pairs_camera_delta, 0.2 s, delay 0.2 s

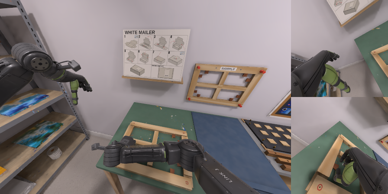R -110 307 569, 1 79 62, 24 -60 76, 12, tips 18 28 107, 17 66 108, 6 44 73, -10 40 63, -22 39 58. L -306 -8 477, 0 84 55, -5 55 -83, 96, tips 15 12 123, 21 -106 124, 4 -106 125, -13 -107 122, -28 -104 102. Base. Camera 589, 0 -84 -54

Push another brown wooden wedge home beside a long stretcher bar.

R: position x=+0 y=-4 z=-2 grip=+1 thumb thumb_x=+0 thumb_y=+0 thumb_z=+0 index index_x=+0 index_y=+0 index_z=+0 middle middle_x=+0 middle_y=+0 middle_z=+1 ring ring_x=+0 ring_y=+1 ring_z=+3 little little_x=+0 little_y=+0 little_z=+1 | L: position x=+0 y=+0 z=+0 rotation rx=+0.0 ry=+0.0 rz=+0.1 | base forward=+0 left=+0 turn_left=+0.0
